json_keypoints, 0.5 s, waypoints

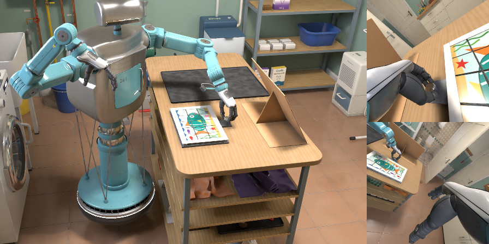R 360 -400 363, 0 0 -100, 92 38 0, 96, tips 15 -12 123, 21 106 124, 4 106 125. L 625 167 37, 0 0 -100, -98 22 0, 22, tips 16 -27 124, 24 -64 125, 6 -65 125. Base. Camera 1395 -1398 1050, -47 72 -52, 83 56 2
{"right": {"points": [360.2, -399.6, 482.8, 306.5, -422.1, 362.9, 413.6, -377.4, 362.7], "thumb": [15.1, -12.1, 123.1], "index": [21.2, 105.7, 124.2], "middle": [4.1, 106.4, 125.3]}, "left": {"points": [625.1, 166.0, 156.5, 604.3, 171.0, 36.6, 645.4, 162.0, 36.5], "thumb": [16.3, -27.2, 124.2], "index": [23.7, -64.1, 125.1], "middle": [6.1, -64.5, 125.2]}, "base": [0.0, 0.0, 0.000]}

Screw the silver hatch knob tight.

{"right": {"points": [360.3, -399.7, 482.8, 306.7, -422.2, 362.9, 413.8, -377.6, 362.7], "thumb": [15.0, -12.0, 123.1], "index": [21.2, 105.6, 124.3], "middle": [4.0, 106.3, 125.3]}, "left": {"points": [626.2, 165.9, 157.1, 618.9, 178.2, 37.2, 632.5, 154.2, 37.1], "thumb": [15.3, -41.3, 121.1], "index": [22.7, -57.3, 123.5], "middle": [6.0, -56.9, 122.6]}}
